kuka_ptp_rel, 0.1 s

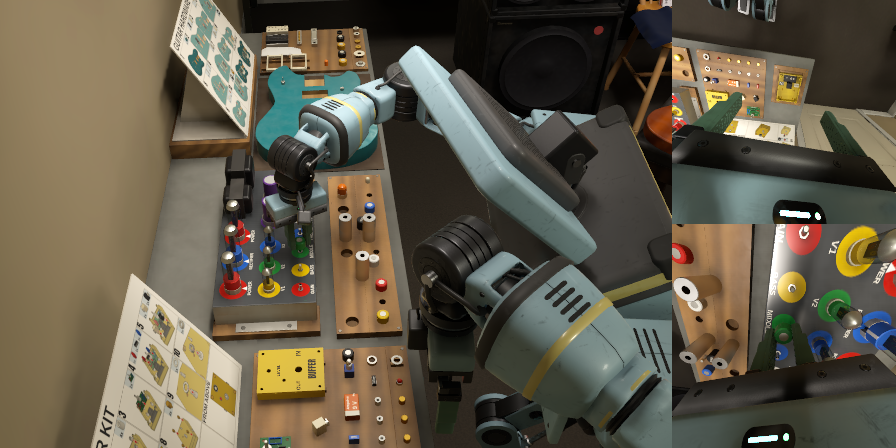R joints 128 44 -95 96 -86 89 -67, 548 -235 85, 0 0 -100, 87 49 0, 23. L joints 34 130 38 118 144 -98 45, 315 296 360, 0 0 -100, 0 100 0, 110. Torso joints 339. Base. Camera 404 811 1081, 5 -74 -67, -100 -5 -2

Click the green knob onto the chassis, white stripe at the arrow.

R: PTP_REL {A1 -0.52, A2 0.01, A3 -0.15, A4 0.00, A5 -0.43, A6 -0.47, A7 -0.01}
R: GRIP(12.3)
